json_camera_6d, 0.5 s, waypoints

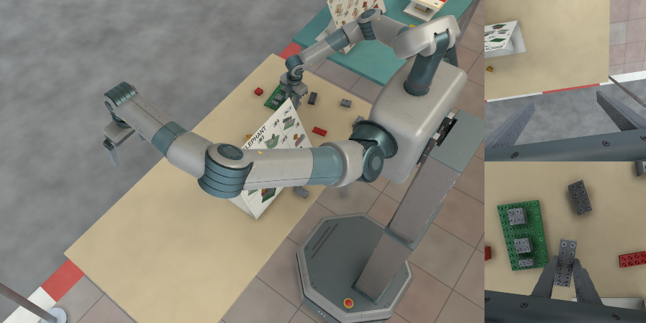R 230 -259 2062, 4 54 84, 67 61 -42, 31. L -329 -44 1335, -12 42 90, -63 67 -40, 128. Base. Camera 1658, -4 -54 -84
{"right": {"position": [0.230, -0.259, 2.062], "rotation": [0.738, -0.582, 0.340, 0.673, 0.609, -0.419], "gripper": 0.031}, "left": {"position": [-0.329, -0.044, 1.335], "rotation": [0.768, 0.613, -0.184, -0.628, 0.667, -0.400], "gripper": 0.128}, "base": [0.000, 0.000, 0.000]}

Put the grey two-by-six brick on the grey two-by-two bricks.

{"right": {"position": [0.194, -0.354, 2.114], "rotation": [0.541, -0.720, 0.435, 0.840, 0.437, -0.321], "gripper": 0.000}, "left": {"position": [-0.329, -0.044, 1.336], "rotation": [0.768, 0.614, -0.182, -0.628, 0.668, -0.399], "gripper": 0.128}, "base": [0.000, 0.000, 0.000]}
